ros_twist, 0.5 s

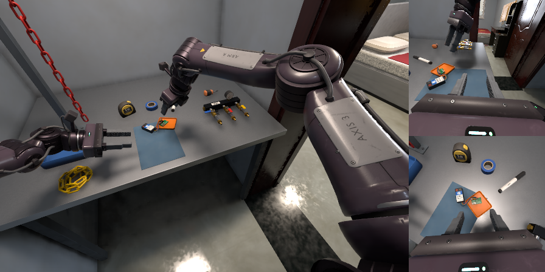R 728 -29 122, 39 31 -87, 64 -76 1, 60. L 597 131 112, 9 -95 -30, -100 -9 -1, 45. Camera 136 -19 539, 68 -18 -71, -25 -97 0

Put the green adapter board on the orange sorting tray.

right_twist: {linear: {x: 0.004, y: -0.003, z: 0.000}, angular: {x: 0.00, y: 0.00, z: 0.00}}
right_gripper: {position: 0.060}
left_twist: {linear: {x: 0.000, y: 0.000, z: 0.000}, angular: {x: 0.00, y: 0.00, z: 0.00}}
left_gripper: {position: 0.045}
